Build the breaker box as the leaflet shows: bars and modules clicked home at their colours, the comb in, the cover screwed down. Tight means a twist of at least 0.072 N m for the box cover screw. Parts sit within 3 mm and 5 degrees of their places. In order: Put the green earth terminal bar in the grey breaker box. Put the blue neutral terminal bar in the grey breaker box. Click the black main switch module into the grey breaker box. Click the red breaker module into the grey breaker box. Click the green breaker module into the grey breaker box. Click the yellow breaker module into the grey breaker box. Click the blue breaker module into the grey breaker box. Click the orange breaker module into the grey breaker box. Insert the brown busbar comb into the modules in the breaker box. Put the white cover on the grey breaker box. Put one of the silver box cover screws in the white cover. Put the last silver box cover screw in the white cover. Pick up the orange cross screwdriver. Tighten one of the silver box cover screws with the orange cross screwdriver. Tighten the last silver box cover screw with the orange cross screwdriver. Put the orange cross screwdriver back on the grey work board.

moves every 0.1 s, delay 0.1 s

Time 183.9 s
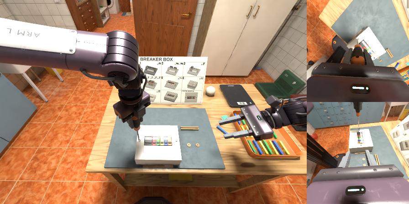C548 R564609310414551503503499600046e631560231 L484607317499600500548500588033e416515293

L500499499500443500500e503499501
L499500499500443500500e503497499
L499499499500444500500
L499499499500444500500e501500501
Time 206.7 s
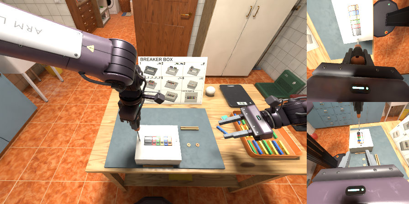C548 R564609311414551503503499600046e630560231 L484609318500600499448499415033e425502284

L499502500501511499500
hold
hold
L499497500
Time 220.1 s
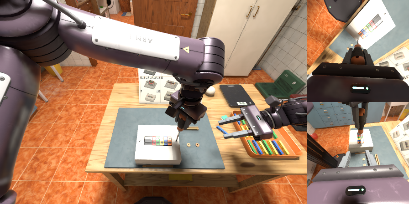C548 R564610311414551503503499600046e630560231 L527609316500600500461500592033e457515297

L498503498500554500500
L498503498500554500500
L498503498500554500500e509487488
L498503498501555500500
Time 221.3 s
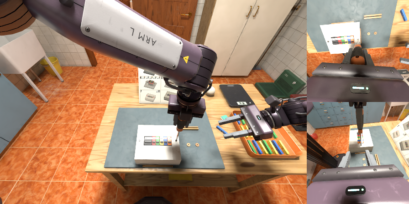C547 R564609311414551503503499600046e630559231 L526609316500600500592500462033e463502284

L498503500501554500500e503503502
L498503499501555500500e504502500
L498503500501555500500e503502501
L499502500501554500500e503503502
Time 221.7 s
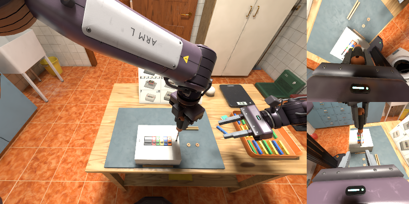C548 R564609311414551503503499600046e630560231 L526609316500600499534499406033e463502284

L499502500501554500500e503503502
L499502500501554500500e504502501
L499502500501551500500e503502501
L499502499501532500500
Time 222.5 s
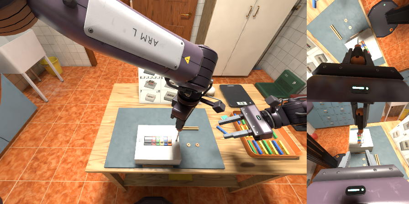C548 R564609311414551503503499600046e630560231 L526609317500600500440500420033e463502284

L498493499500496500500
L498493499500476500500
L499496499501455500500
L498499499500445500500
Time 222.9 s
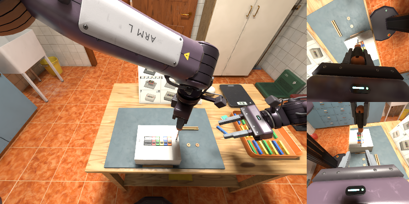C548 R563609310414551503503499600046e630560231 L526607317500600500472500404033e461503286

L498499498500444500500
L499499498500444500500
L499499498500443500500
L498500498500443500500
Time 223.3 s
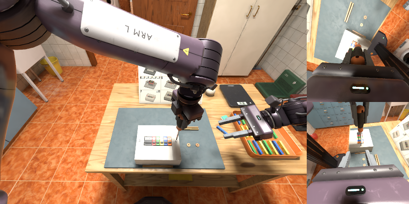C548 R564609310414551503503499600046e630560231 L526607316500600500555500417033e457510292

L498500498500444500500
L499499498500444500500
L500499498500443500500e501513509
L500499498500443501500
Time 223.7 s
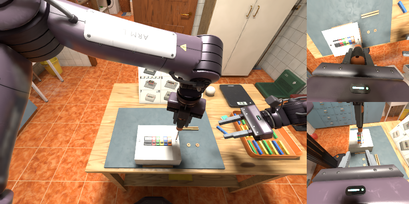C548 R564609310414551503503499600046e630560231 L526607316500600500599500488033e455516298

L499499498500444501500e503506503
L499500498500444500500e502501500
L500499498500443500500e502502500
L500499499500443500500e503501500
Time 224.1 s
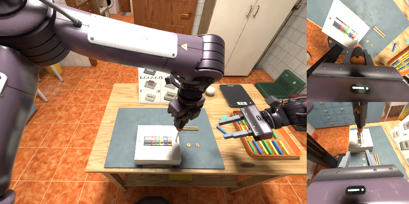C548 R564609310414551503503499600046e630560231 L527607316500600500566500576033e455518299

L500499499500443500500e503500500
L499499499500443500500e502500500
L499500499500444500500e502500499
L499499500500444500500e503501500
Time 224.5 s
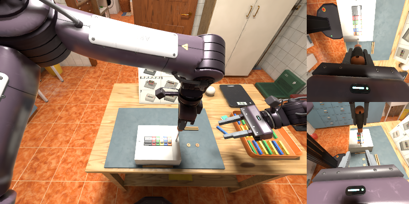C548 R564610310414551503503499600046e630560231 L527607316500600500485500599033e456518298

L499499500500443500500e503501500
L499499499500443500500e502505502
L499499499500447500500e501507503
L499499499500467500500
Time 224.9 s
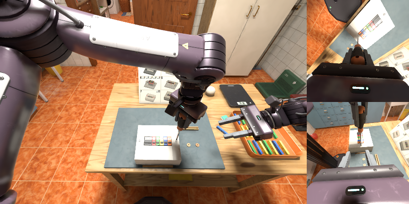C548 R564609310414551503503499600046e630560231 L527607316500600500419500558033e456519299

hold
hold
L498499499500500500500
hold
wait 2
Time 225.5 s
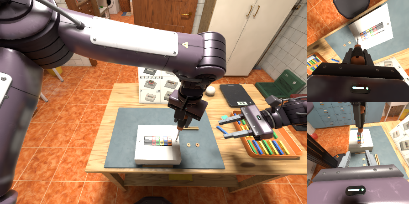C548 R564609310414551503503499600046e630560231 L527607316500600500416500555033e456519299

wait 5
L499504499
L499508499500502500500
L500506498500514500500e504498499
L499503498500528499500e504492495
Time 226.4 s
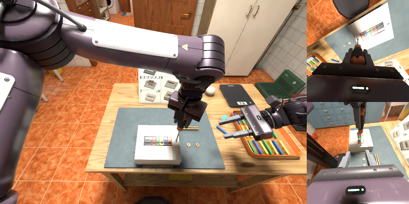C548 R564609310414551503503499600046e630559231 L527608316500600500419500558033e456519300

L499502497500542499500
L499502497500551500500
L499502497500553500500
L499502497500554500500e506487490
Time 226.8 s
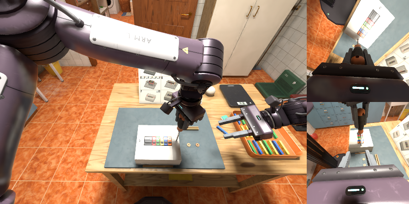C548 R564609310414551503503499600046e630560231 L527609316500600500480500598033e457514296

L498502497500555500500
L498502497500555500500
L498502497500554500500e508488488
L497502497500554500500
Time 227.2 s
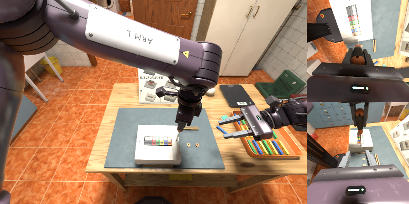C548 R564610310414551503503499600046e630560231 L527609316500600500550499586033e459508291

L497502497500554500500
L497502498500554501500e512489486
L497502498500555501500
L497502498500555501500
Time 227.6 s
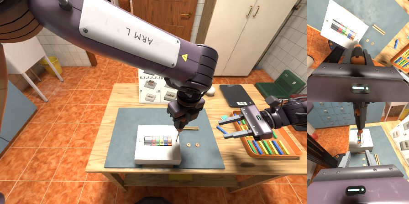C548 R564610310414551503503499600046e630560231 L526609316501600500597499522033e461503285

L497502498500554501500e507500496
L496502499500554501500e504503501
L496502500500554501500e504502501
L496502500500554501500e505502501
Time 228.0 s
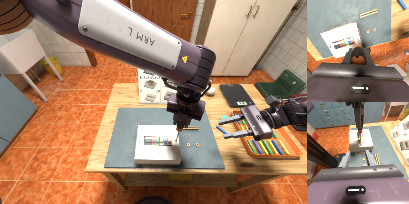C548 R563609311414551503503499600046e630559231 L526609316501600500583499444033e462502284

L497502500501554501500e505503501
L498502500501554501500e505503501
L498502500501554501500e507502499
L498502500501554501500e506502500
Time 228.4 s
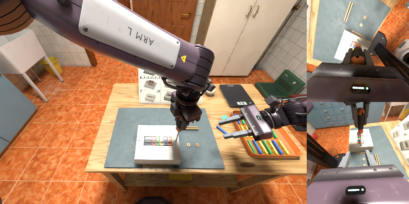C548 R563609311414551503503499600046e630560231 L526609317501600499516499401033e462502284

L498502500501555501500e505502501
L498502500501551501500e504503502
L498502500501531500500
L498502500501511500500
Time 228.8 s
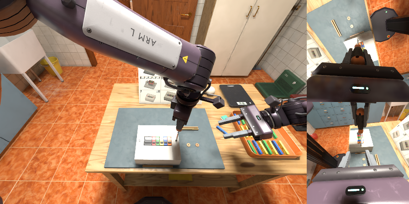C548 R563610311414551503503499600046e630560231 L526609317501600499442499419033e462502284

hold
hold
L498497500
L498493500501496501500
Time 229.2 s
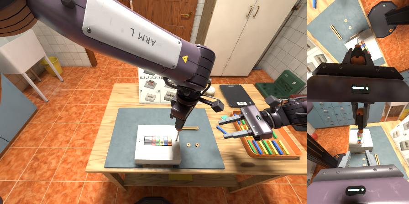C548 R564610310414551503503500600046e630560231 L526608317500600499441500419033e462502284

L498493499501476501500
L498497497501454500500
L498499498500445500500
L498499498500444500500
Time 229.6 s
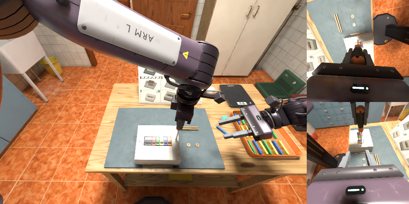C548 R564609310414551503503499600046e630560231 L526607317500600500494500400033e459505288

L498500498500444500500
L499500498500443500500
L499499497500443500500
L499499497500444500500
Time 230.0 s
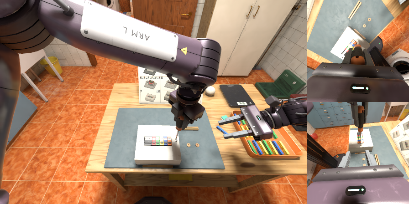C548 R564610310414551503503499600046e630560231 L526607316500600500579500439033e456511294

L499499497500444500500e499514510
L499499498500443500500
L500499498500443500500e501513508
L500500498500444500500e503506503
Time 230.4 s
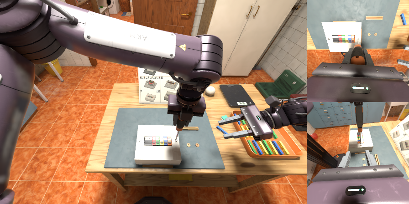C548 R564609310414551503503499600046e630560231 L526607315500600500599500510033e455517298

L500500498500444500500e504502500
L500499498500443500500e504502501
L500499499500443500500e504501500
L500499499500444500500e504500499
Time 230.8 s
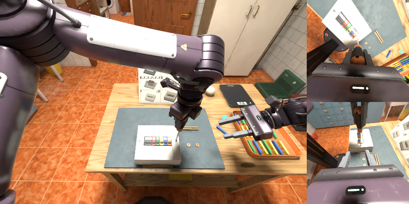C548 R564610310414551503503499600046e630560231 L526607315500600500547500588033e455518299

L500499499499443500500e503500499
L500499500500443500500e503501500
L500499500500444500500e503502501
L499499500500443500500e503501500
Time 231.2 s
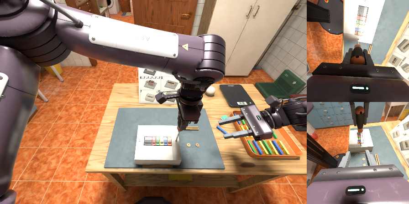C548 R564609310414551503503499600046e630560231 L527607316500600500474500596033e456518299

L499499500500443500500e502504502
L499499500500447500500
L498499499500467500500
L498500499
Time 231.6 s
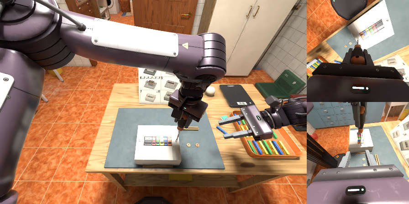C548 R564610310414551503503499600046e630560231 L527607316500600500417500555033e455521300

hold
L499499499500500500500
hold
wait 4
L499504498
